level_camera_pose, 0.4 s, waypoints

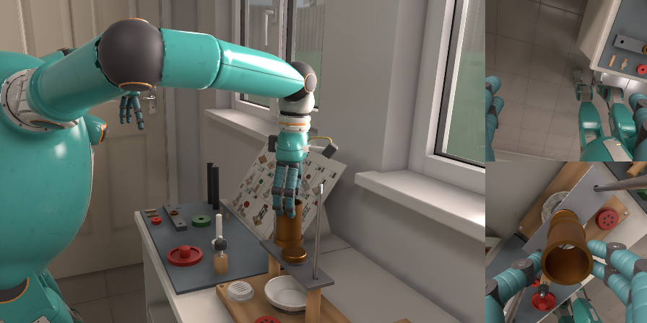R 94 284 725, -1 100 0, -37 0 -93, 41, tips 0 -30 145, 12 29 147, -12 28 147. L -373 234 1345, 0 100 0, 57 0 -82, 126, tips 0 75 145, 12 -74 147, -12 -74 147. Base. Camera 521, 0 27 96, 100 -1 0
R523571431499600500463500407041t500500500i500500500m500500500 L407559586500600500557500418126t500500500i500500500m500500500 B500500500

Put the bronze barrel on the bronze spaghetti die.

R525572431499600500464500407027t500521493i500483495m500483496 L406559586 B499500500
